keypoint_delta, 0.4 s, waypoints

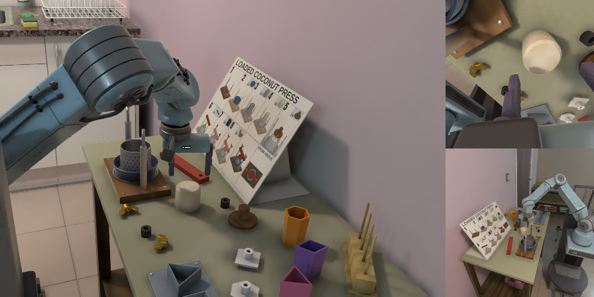R -74 511 903, 0 100 0, 99 0 15, 72. Camera 612, 3 44 90, 100 -8 0

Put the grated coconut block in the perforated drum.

R504539500
